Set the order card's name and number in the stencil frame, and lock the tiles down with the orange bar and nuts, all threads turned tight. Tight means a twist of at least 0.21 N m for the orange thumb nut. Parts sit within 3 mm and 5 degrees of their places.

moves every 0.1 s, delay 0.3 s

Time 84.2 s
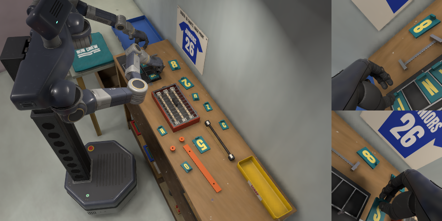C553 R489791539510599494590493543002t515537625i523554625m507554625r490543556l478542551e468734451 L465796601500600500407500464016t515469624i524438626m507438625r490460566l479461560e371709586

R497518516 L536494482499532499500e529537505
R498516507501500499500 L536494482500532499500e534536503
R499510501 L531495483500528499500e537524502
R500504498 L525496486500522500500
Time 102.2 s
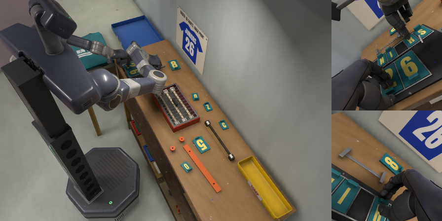C553 R484804558501600500592499540016t515531624i524562625m507562626r490541565l478540559e490743474 L439804567514599507413516454016t514469624i524438625m507438625r490459560l478460555e333735562

Le497530478
Lr500500501l500500501e499530476
L500499498r500500501e502530475
Le504529473
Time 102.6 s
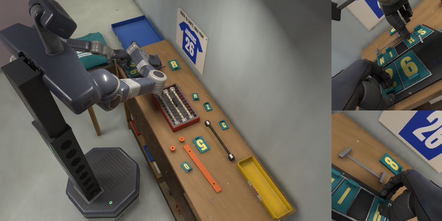C553 R484804558501600500592499540016t515531624i524562625m507562626r490540566l479539560e490743474 L439804567514599507413516454016t515469624i524438626m507438625r490459565l478461559e330747554

R500498499 L500498498e506525476
R500493499 L500493498e505512489
R501486498 L501487500500501500500e503499504
R503479494500503500500 L503480504500503500500e503489515
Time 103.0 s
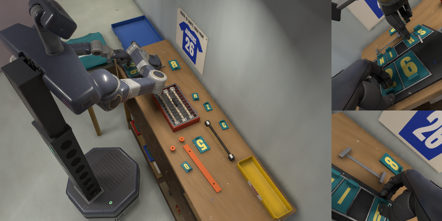C553 R484804558501600500592499540016t515531624i524562625m507562626r490540566l479539560e490743474 L439804567514599507413516454016t515469624i524438626m507438625r490459566l478461559e330760542

R507475488500508501500 L507478509500508501500e505480527
R516472476500518501500e511491494 L516479520500518501500e512470538
R523472466500525500500e512492491 L524481530499525500500e521467542
R526473462500528500500e512495489 L527483536499528499500e530469539
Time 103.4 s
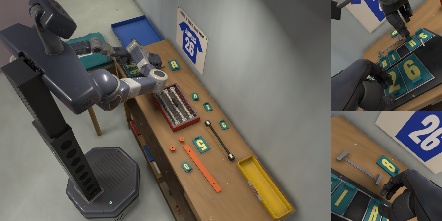C553 R484798557501600500592499539016t515531624i524562625m507562626r490540566l479539560e491741474 L439799568514599507412515455016t515469624i524438626m507438625r490459566l478461560e331761542

R525477462500528500500e511497489 L527484535500528499500
R520482468499523500500 L522486527500522499500
R513487478499516500500 L516490516500515498500
R506493488 L507496507501508499500
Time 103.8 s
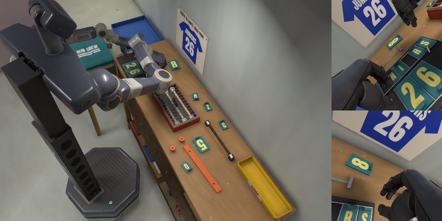C553 R493786545500600501600500506016t515531624i524562625m507562626r490540566l479539560e496738470 L448791580514599501402514487016t515469624i524438626m507438625r490459566l478461560e340748558

hold
L499499499500500500500
hold
L500500498
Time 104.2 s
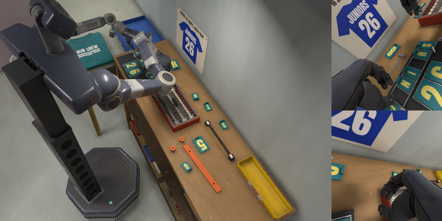C553 R499781535500600501598500482016t515531624i524562625m507562626r490540566l479539560e499738467 L456787589515599498402515511016t515469624i524438626m507438625r490459566l478461560e351743565

R500499499
hold
hold
L499499498
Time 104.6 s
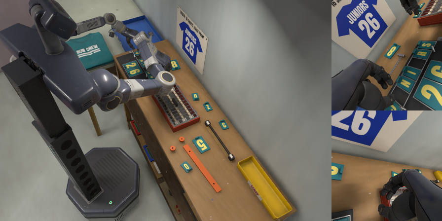C553 R499781535500600500598500482016t515531624i524562625m507562626r490540566l479539560e499738467 L455787589515599498402515511016t515469624i524438626m507438625r490459566l478461560e352743565

hold
L500499498
hold
hold
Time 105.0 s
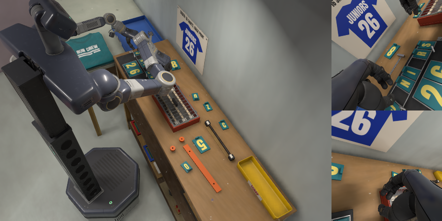C553 R499781535500600500598500482016t515531624i524562625m507562626r490540566l479539560e499737467 L455787588515599498402515511016t515469624i524438626m507438625r490459566l478461560e351743565

B500500497
B500498488
B500496475
B499494463
B499493452
B499491443
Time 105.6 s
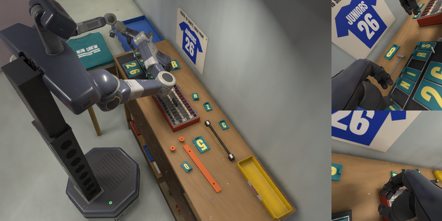C553 R500781533500600500598500480016t515531624i524562625m507562626r490540566l479539560e499737465 L457787587515599497402515513016t515469624i524438626m507438625r490459566l478461560e353743565

B499490436
B499490430
B498489426
B498489424
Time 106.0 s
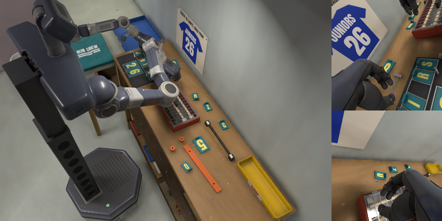C553 R513781514500600500594500467016t515531624i524562625m507562626r490540566l479539560e503737447 L478787574514599495405515526016t515469624i524438626m507438625r490459566l478461560e372743567

L499499498 B498489425
B499489427
B499489432
B499491438
